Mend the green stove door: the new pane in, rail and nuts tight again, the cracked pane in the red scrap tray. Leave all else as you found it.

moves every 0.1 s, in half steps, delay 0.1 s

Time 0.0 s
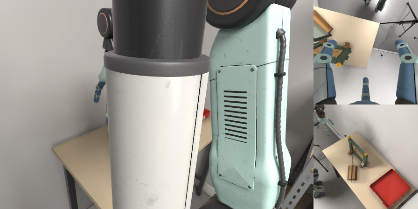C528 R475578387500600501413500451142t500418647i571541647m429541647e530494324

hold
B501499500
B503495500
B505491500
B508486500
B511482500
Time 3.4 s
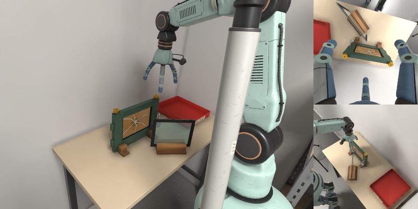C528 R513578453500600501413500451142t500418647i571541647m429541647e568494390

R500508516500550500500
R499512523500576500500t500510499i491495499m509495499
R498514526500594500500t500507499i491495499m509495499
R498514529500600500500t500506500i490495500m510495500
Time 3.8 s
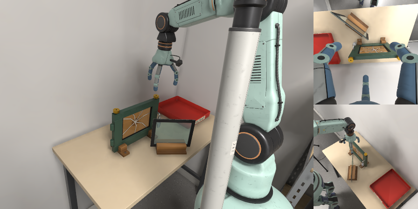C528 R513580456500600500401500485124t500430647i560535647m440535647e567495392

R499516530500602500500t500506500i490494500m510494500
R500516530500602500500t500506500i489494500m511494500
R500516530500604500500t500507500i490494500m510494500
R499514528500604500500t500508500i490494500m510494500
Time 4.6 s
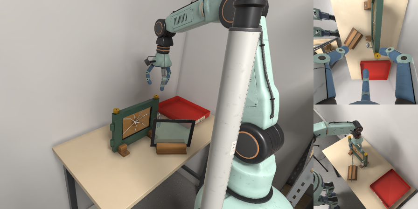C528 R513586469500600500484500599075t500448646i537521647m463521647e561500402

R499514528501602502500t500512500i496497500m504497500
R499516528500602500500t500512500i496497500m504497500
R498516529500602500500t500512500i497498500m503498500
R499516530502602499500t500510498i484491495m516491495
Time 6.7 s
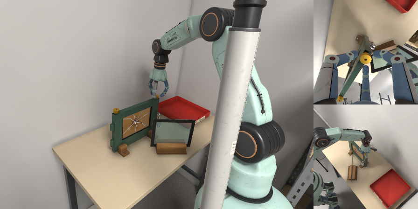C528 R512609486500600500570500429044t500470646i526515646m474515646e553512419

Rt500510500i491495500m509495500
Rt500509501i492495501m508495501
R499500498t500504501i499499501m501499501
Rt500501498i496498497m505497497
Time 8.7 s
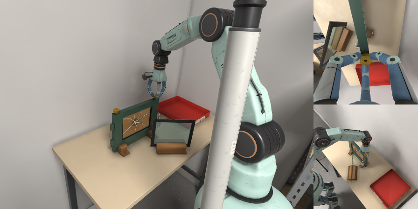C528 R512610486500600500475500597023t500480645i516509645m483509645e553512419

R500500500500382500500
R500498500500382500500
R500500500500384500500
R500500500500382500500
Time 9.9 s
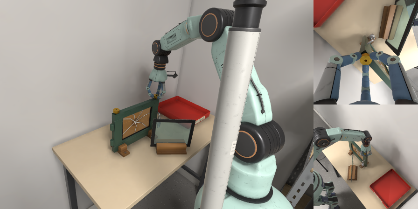C528 R512610486500600500475500403025t500479646i518510645m482510646e553512419

R500500500500612500500
R500500500500618500500
R500500500500618500500t500498500i502501500m498502500
R498500501500616500500t500498501i502502501m498502501
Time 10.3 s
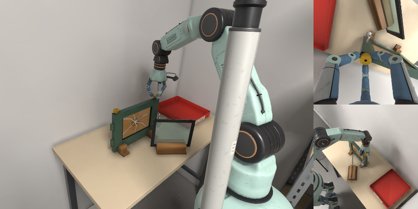C528 R512610486500600500419500441033t500475646i521512645m479511646e553512419

R500500500500618500500t500498501i502502501m498502501
R500500500499618498500
R500500500499618498500t500499500
R500500500500618500500
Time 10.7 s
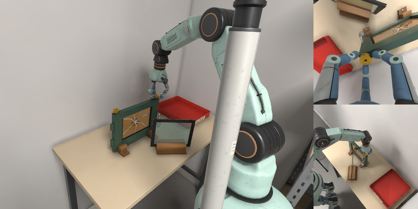C528 R512610486500600500403500526038t500473647i523513646m477513646e553512419

R500500500500616500500
R500500500500616500500m501500500
R500500500500618500500t500505499i494497498m506497498
R500500500500618500500t500502500i499499500m501499500
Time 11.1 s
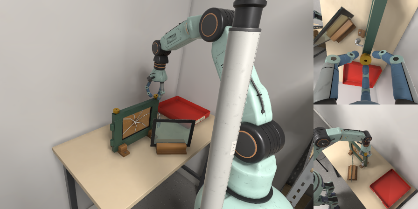C528 R512610486500600500459500591039t500472646i523514646m477513646e553512419

R500500500500618500500t500505499i493496498m507496498
R500500500499618498500t500499500i501500500m499500500
R500500500499618498500t500499501i502501501m498501501
R500500500500618500500
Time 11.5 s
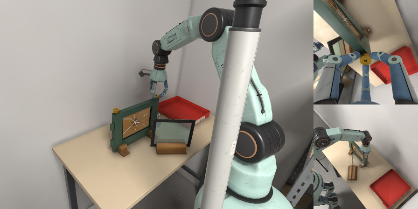C528 R512610486500600500547500588029t500476646i519511645m481511645e553512419

R500500500502616499500
R500500500502616499500
R500500500500616500500
R500500500500620500500t500506500i496498500m504498500
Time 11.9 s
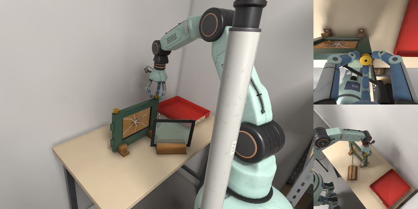C528 R512610486500600500598500519035t500474647i522512646m478512647e553512419

R500500500499618498500
R500500500499600498500t500506500i496498500m504498500
R500500500500518500500t500504500i496498500m504497500
R500500500501430502500t500504498i496498498m504497498
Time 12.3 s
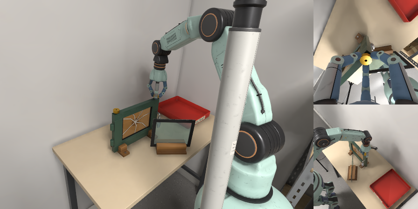C528 R512610486500600500579500439027t500479647i519511647m481511647e553512419

R500500500501390502500t500510495i489493494m512493494
R500500500500382500500t500515493i483488490m518490490
R500498500500382500500t500517492i482487489m520489488
R500498500500384500500t500516492
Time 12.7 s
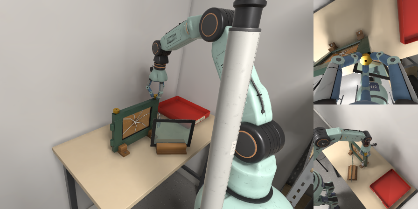C528 R512610486500600500600500503023t500481647i517511646m482510646e553512419

R500498500501382502500
R500498500501382502500
R500498500500382500500
R500498500500382500500
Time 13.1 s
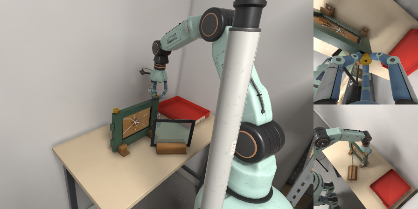C528 R512610486500600500561500580023t500481646i516511646m483510646e553512419

R500498500500382500500
R500498500500382500500
R500498500500382500500i484486489m519490489
R500498500500382500500
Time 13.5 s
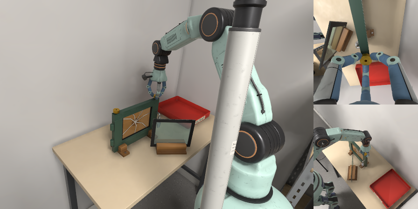C528 R512610486500600500475500597023t500481646i516511646m483510646e553512419

R498498501500382500500
R498498501500382500500
R500498500500382500500
R500498500500382500500
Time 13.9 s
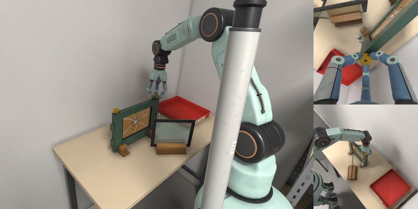C528 R512610486500600500409500541023t500481646i517510646m484510646e553512419

R500498500498384501500
R500498500498382501500i483487490m517489490
R500498500501382502500
R500498500501382502500
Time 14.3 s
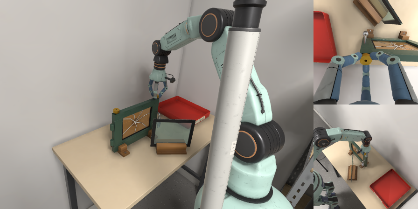C528 R512610486500600499411500455023t500481646i517510646m484510646e553512419

R500498500500382500500
R500498500500382500500t500512495i487490493m513491493
R500498500501382502500t500504498i495496498m505497498
R500498500501392502500t500499500i501500500m499501500
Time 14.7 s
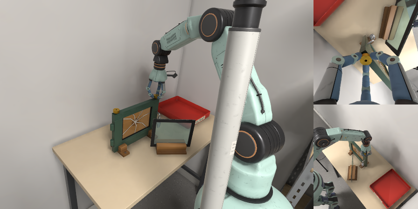C528 R512610486500600500480500402023t500481646i517510646m484510646e553512419

R500498500500430500500t500497500i503501500m497502500
Rt500495500i504502500m496502500
R500500500500496500500t500492500i506503500m494503500
Rt500494500
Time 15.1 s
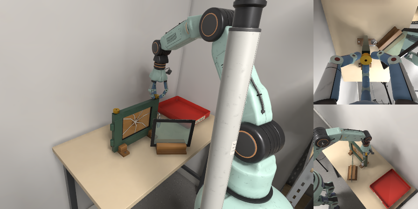C528 R512610486500600500532500405030t500478647i520512646m481512646e553512419

Rt500497500i502501500
R500500500500510500500
R500500500500550500500
R500500500500594500500
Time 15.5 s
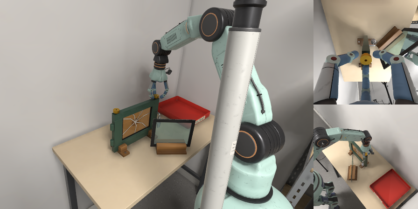C528 R512610486500600500530500405040t500472647i524514647m476514646e553512419

R500500500500614500500
R500500500499616498500
R500500500499618498500
R500500500500618500500
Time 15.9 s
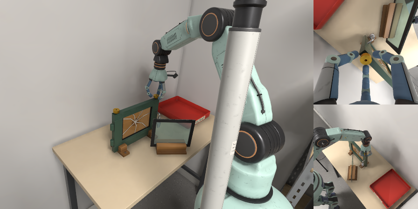C528 R512610486500600500454500411040t500472647i524514647m476514646e553512419

R500500500500618500500
R500500500500620500500
R500500500500616500500
R500500500499618498500
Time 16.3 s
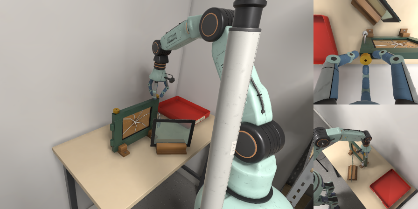C528 R512610486500600500402500482040t500472647i524514647m476514646e553512419

R500500500499616498500
R500500500500618500500t500501500
R500500500500618500500t500504499i495497499m504497499
R500500500500616500500t500502500i498499500m502498500
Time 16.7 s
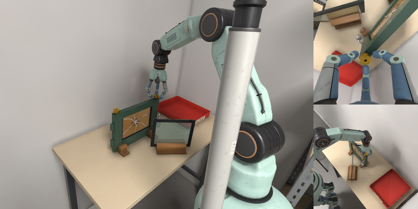C528 R512610486500600500424500566040t500472647i524514647m476514646e553512419

R500500500500618500500t500504499i495497499m504497499
R500500500500620500500t500499500i501500500m499501500
R500500500499618498500t500499500m500501500
R500500500499618498500t500499501m499501501
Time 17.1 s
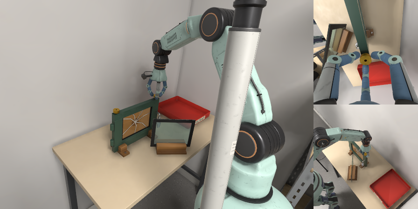C528 R512610486500600500504500600032t500476646i520512646m479512646e553512419

R500500500502618499500
R500500500502618499500
R500500500500618500500
R500500500500618500500
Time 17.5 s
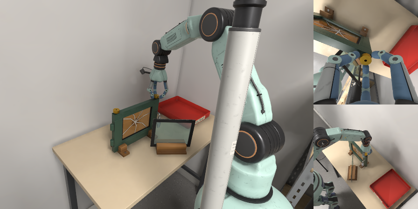C528 R512610486500600500580500559035t500474647i522512646m478513647e553512419

R500500500500618500500
R500500500500618500500t500506499i496498500m504497500
R500500500500618500500
R500500500499600498500t500505500m504497500
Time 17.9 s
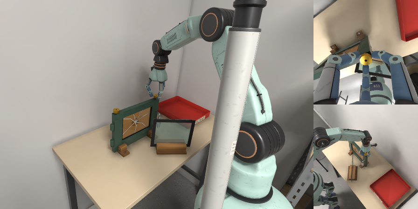C528 R512610486500600500597500474033t500476647i522512646m478513647e553512419

R500500500499518498500t500504500i496498500m505498500
R500500500500430500500t500499500i496498500m501500500
R500500500501390502500t500502499i498499499m503498498
R500500500501382502500t500507497i494495496m508495496
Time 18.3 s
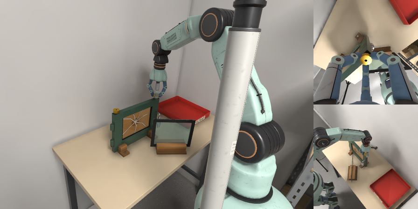C528 R512610486500600500591500459026t500480647i518511647m481511647e553512419

R500500500500382500500t500512495i489491493m513493493
R500500500500382500500t500512495i488491493m514493493
R500500500500382500500i489492494
R500498500500382500500
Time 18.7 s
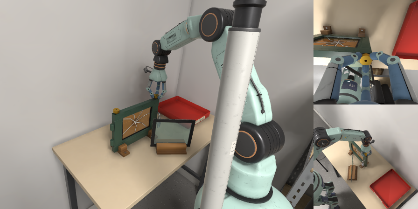C528 R512610486500600500589500546023t500481646i517510646m483510646e553512419

R500498500500382500500
R500498500499382503500
R501498502499382503500
R501498502500382500500
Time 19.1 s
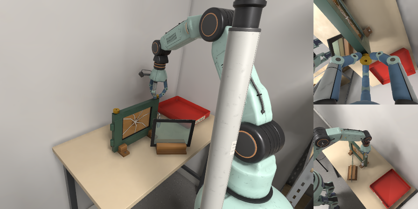C528 R512610486500600500520500598023t500481646i517510646m483510646e553512419

R500498500500382500500
R500498500500384500500
R500498500501382502500
R498498501501380502500
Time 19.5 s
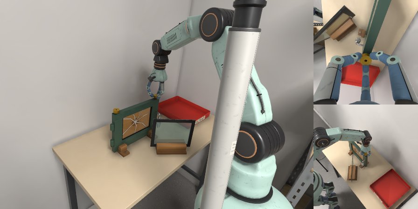C528 R512610486500600500436500577023t500481646i517510646m483510646e553512419

R498500501500380500500
R498500501500384500500
R498498501500382500500
R498498501500380500500m512492494
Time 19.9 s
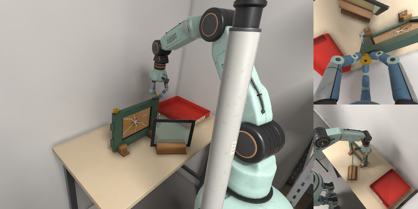C528 R512610486500600500400500498023t500480646i517509646m483510646e553512419

R498498501500382500500
R498498501501382502500
R500498500501382502500
R500498500500382500500t500508497i491494496m509494496
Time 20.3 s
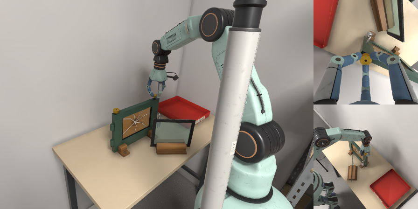C528 R512610486500600500440500420023t500480646i518509646m483510646e553512419

R498500501500380500500t500503499i497498499m503498499
R498500501500398500500t500499500i501500500m499500500
R500500500500482500500t500497500i503501500m497501500
R499500498500570500500t500495500i504502500m496502500
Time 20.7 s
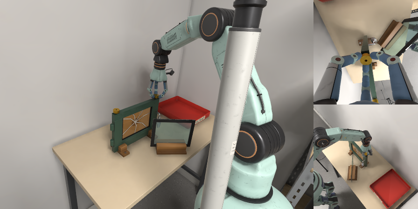C528 R512609486500600500520500402025t500480647i518510646m482510647e553512419

R500500500500610500500t500493500i506504500m494503500
R500500500500618500500
R500500500499618498500i502502500m497502500
R500500500499618498500
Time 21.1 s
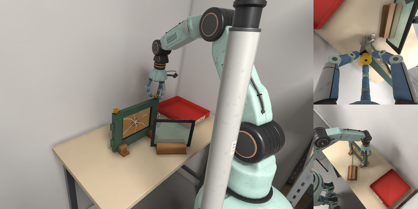C528 R512609486500600500453500412038t500473647i524513646m477513647e553512419

R500500500500616500500
R500500500500618500500
R500500500500618500500
R500500500500618500500
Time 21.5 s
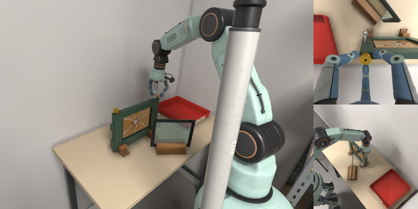C528 R512609486500600500402500481040t500472647i524514646m476514647e553512419

R500500500500618500500
R500500500500618500500t500501500
R500500500500618500500t500504499i496498499m505497499
R500500500500618500500t500503500i498499500m502499500
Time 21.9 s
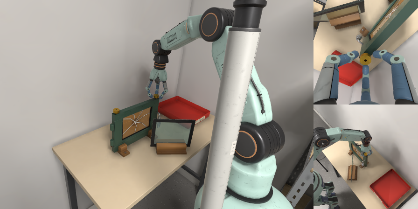C528 R512609486500600500424500565040t500472647i524514646m476514647e553512419

R500500500500618500500t500504499i496497499m505497499
R500500500499618498500t500499500i501501500m499500500
R500500500499618498500t500499501i500500501m499500501
R500500500500618500500t500499501m499501501
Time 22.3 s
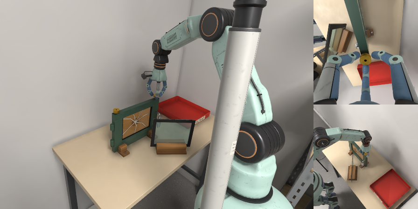C528 R512609486500600500504500600032t500476646i521512646m479512646e553512419

R500500500500616500500
R500500500500616500500
R500500500502618499500
R500500500502618499500
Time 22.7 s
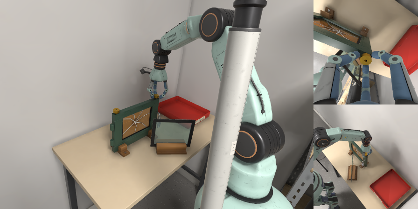C528 R512609486500600500581500559035t500475647i522513647m478513647e553512419

R500500500500618500500
R500500500500618500500t500506500i495497500m505497500
R500500500500616500500
R500500500499610498500t500506500i495497500m505497500
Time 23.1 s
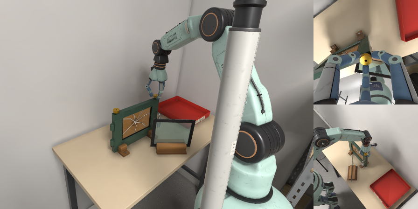C528 R512609486500600500597500474033t500476647i521512647m479512647e553512419

R500500500499568498500t500502499i498499499m502499499
R500500500500524500500t500505497i492497496m506496496
Rt500509496i487494494m511492494
Rt500511495i485493492m513491492
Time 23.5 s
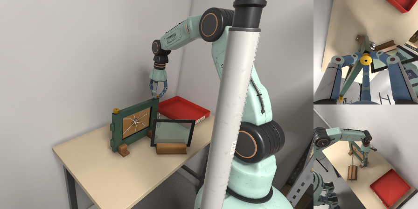C528 R512609486500600500570500429025t500480647i519510647m482511647e553512419

Rt500508496i487495494m511492494
Rt500506498i490497496m509494496
hold
R499496498
Rt500507497m509493496
hold
Ri488496495m510493495
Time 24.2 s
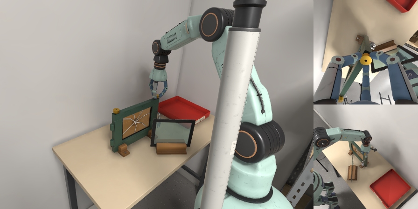C528 R512609486500600500570500429024t500481646i518510647m483510647e553512419

Rt500509496i486495494m511492494
R499498498500472500500t500510495i485494493m513491493
R499498498500426500500
R499498498500394500500
R499498498500382500500
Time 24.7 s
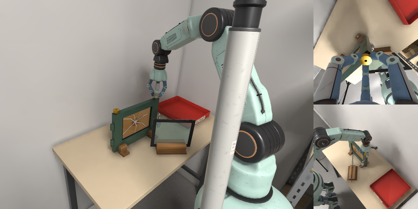C528 R512610486500600500591500458023t500481646i517510646m482510647e553512419

R499496498501380502500
R499496498499380503500
R501498497500382500500
R502498499500384500500
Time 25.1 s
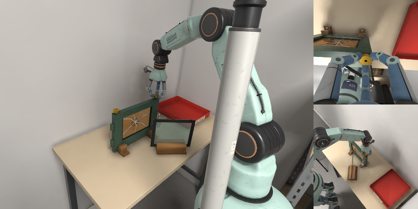C528 R511609486500600500589500546023t500481646i517510646m482509647e553512419

R500496500500382500500
R500496500500382500500t500509496i487493493m514493493
R502498499498382501500
R502498499498382501500
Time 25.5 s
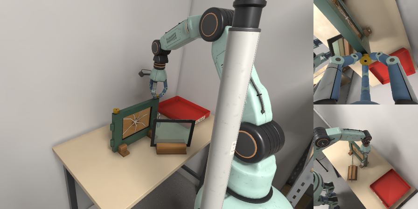C528 R511609486500600500520500598023t500481646i516510646m482509647e553512419

R500496500501382502500m515494493
R500496500501382502500
R501498502500382500500
R501498502500384500500
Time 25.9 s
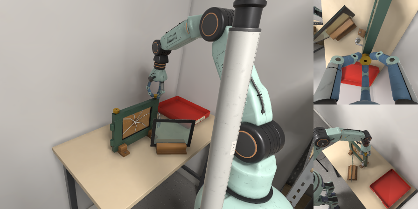C528 R511609486500600500436500577023t500481646i516510646m482509647e553512419

R500496500500382500500
R501498502500382500500
R499498503500380500500
R498496501500382500500
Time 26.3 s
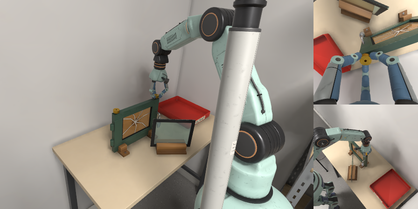C528 R512609486500600500400500498023t500481646i517510646m482509646e553512419

R498498501500382500500
R498498501498380501500
R498496501499382503500
R498496501501382502500
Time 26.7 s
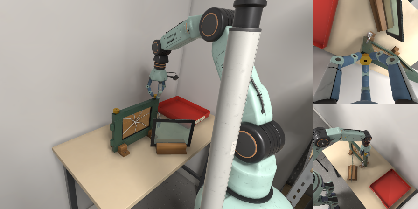C528 R512609486500600499440500420023t500481646i517510646m482509646e553512419

R497498499501382502500t500505498i493497497m508497497
R497498499500382500500t500499500i499500500m500499500
R497498499500436500500t500498500i502501500m498501500
R497498499500532500500t500496500i503502500m496502500
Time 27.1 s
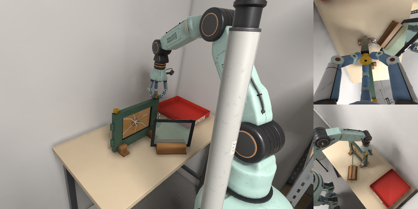C528 R512609486500600500519500402026t500479646i518511647m481510647e553512419

R500498500500596500500t500493500i505503500m494504500
R500500500500614500500i505504499
R500502500500618500500i504502500
R500500500499618498500t500499500i502501500m499501500
